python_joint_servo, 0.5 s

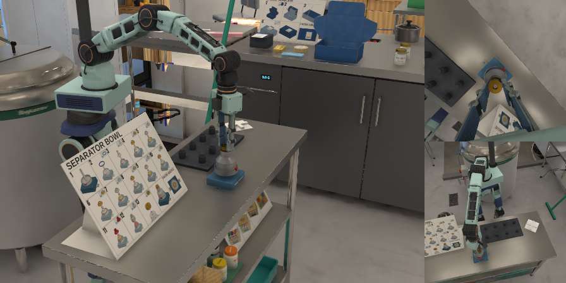R joints 21 58 -10 54 9 69 102, 625 -283 150, 0 0 -100, 74 -67 0, 35. Torso joints 438. Base. Camera 965 -1818 864, -22 88 -41, 97 24 0
arm.servo_j([0.363, 1.008, -0.175, 0.947, 0.154, 1.200, 1.788])
arm.gripper.move(0.035)
torso.move(0.438)
base.move(0.000, 0.000, 0.000)

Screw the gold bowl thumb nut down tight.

arm.servo_j([0.362, 1.009, -0.179, 0.945, 0.158, 1.201, 1.807])
arm.gripper.move(0.060)
